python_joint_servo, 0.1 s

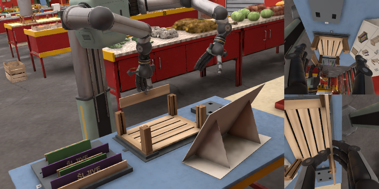R joints 94 27 -112 121 -69 -1 23, 373 -93 195, -10 3 -99, -93 36 11, 0, tips 0 -10 144, 23 8 146, 0 8 146, -23 8 146. L joints 95 34 -112 69 -63 40 -70, 601 177 252, -19 -48 -86, 94 -35 -1, 126, tips 0 76 145, 23 -74 147, 0 -74 147, -23 -74 147. Torso joints 914. Base. Camera 1294 -1302 722, -58 74 -34, 81 58 -10
right.servo_j([1.642, 0.475, -1.953, 2.116, -1.200, -0.024, 0.400])
right.gripper.move(0.000)
right.move_thumb(0.000, -0.010, 0.144)
right.move_index(0.023, 0.008, 0.146)
right.move_middle(0.000, 0.008, 0.146)
right.move_ring(-0.023, 0.008, 0.146)
left.servo_j([1.655, 0.587, -1.957, 1.197, -1.105, 0.703, -1.221])
left.gripper.move(0.126)
left.move_thumb(0.000, 0.076, 0.145)
left.move_index(0.023, -0.074, 0.147)
left.move_middle(0.000, -0.074, 0.147)
left.move_ring(-0.023, -0.074, 0.147)
torso.move(0.914)
base.move(0.000, 0.000, 0.000)

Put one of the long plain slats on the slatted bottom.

right.servo_j([1.619, 0.478, -1.960, 2.108, -1.178, -0.055, 0.384])
right.move_thumb(0.000, 0.015, 0.131)
right.move_index(0.023, -0.006, 0.140)
right.move_middle(0.000, -0.006, 0.140)
right.move_ring(-0.023, -0.006, 0.140)
left.move_thumb(0.000, 0.075, 0.145)
